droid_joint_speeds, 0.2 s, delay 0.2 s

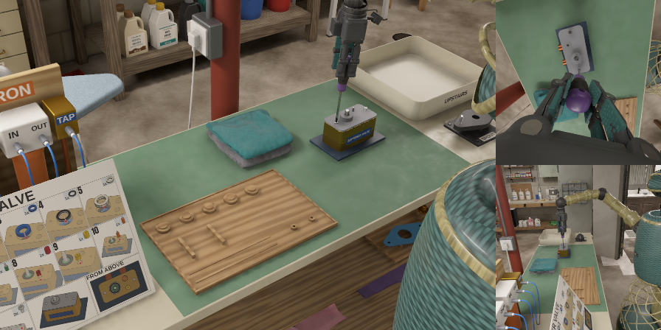R joints 137 51 52 101 116 84 161, 726 -325 261, 4 2 -100, -85 53 -2, 31. Torso joints 521. Base. Camera -243 816 1043, 61 -52 -60, -63 -77 3

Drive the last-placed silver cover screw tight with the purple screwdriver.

[-0.12, 0.04, 0.18, -0.05, -0.03, 0.12, -1.61, 0.80, 0.001, 0.000, 0.000, 0.00]
